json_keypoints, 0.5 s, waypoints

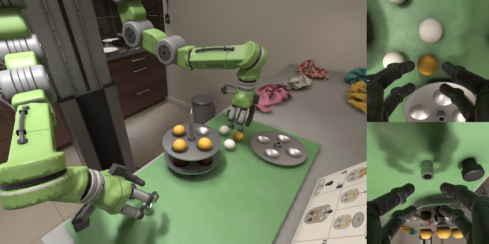R 561 -164 91, 0 62 -79, -100 1 0, 35, tips 19 -26 147, 18 25 147, -18 25 147, -18 -25 147. L 583 277 86, 0 0 -100, -6 100 0, 37, tips 19 26 146, 18 -26 147, -18 -27 147, -18 26 147. Base. Camera 852 -306 503, -59 60 -55, 73 68 -3
{"right": {"points": [560.1, -237.3, 185.8, 588.0, -163.7, 91.1, 533.1, -163.3, 91.2], "thumb": [18.6, -25.7, 146.8], "index": [18.4, 25.2, 146.7], "middle": [-18.4, 25.3, 146.7], "ring": [-18.4, -25.4, 146.7]}, "left": {"points": [583.4, 277.2, 206.2, 581.5, 305.0, 86.1, 585.1, 248.5, 86.3], "thumb": [18.8, 26.2, 146.3], "index": [18.4, -26.4, 147.0], "middle": [-18.4, -26.7, 146.7], "ring": [-18.4, 26.1, 146.7]}, "base": [0.0, 0.0, 0.000]}

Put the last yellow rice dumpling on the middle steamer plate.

{"right": {"points": [560.1, -237.4, 185.7, 588.0, -163.7, 91.1, 532.9, -163.3, 91.2], "thumb": [18.6, -25.8, 146.9], "index": [18.4, 25.4, 147.0], "middle": [-18.4, 25.7, 146.8], "ring": [-18.4, -25.6, 147.0]}, "left": {"points": [582.4, 276.4, 186.3, 581.2, 304.3, 66.2, 584.8, 248.4, 66.3], "thumb": [18.8, 25.7, 147.0], "middle": [-18.4, -27.2, 146.5], "ring": [-18.4, 26.1, 146.8]}, "base": [0.1, 0.1, 0.000]}
